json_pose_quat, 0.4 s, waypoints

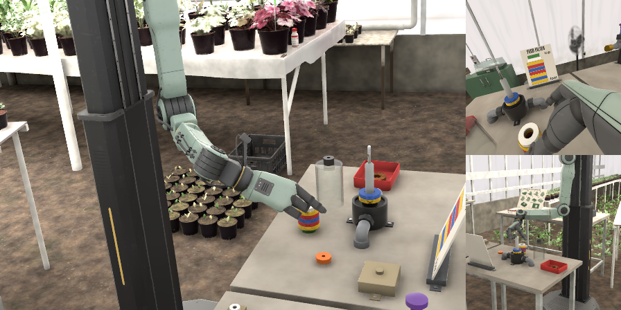R 512 -158 104, 30 67 -68, 91 -40 1, 74, tips 19 -9 149, 19 115 151, 8 52 89, -13 49 79. Base. Camera 973 -1481 815, -41 83 -37, 91 40 -9
{"arm": {"position": [0.512, -0.158, 0.104], "rotation": [0.216, -0.767, -0.501, -0.336], "gripper": 0.074, "thumb": [0.019, -0.009, 0.149], "index": [0.019, 0.115, 0.151], "middle": [0.008, 0.052, 0.089], "ring": [-0.013, 0.049, 0.079]}, "base": [0.000, 0.000, 0.000]}

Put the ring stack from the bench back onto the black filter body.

{"arm": {"position": [0.485, -0.171, 0.035], "rotation": [0.237, -0.757, -0.484, -0.369], "thumb": [0.020, -0.008, 0.149], "index": [0.019, 0.120, 0.150], "middle": [0.008, 0.053, 0.089], "ring": [-0.014, 0.049, 0.079]}}
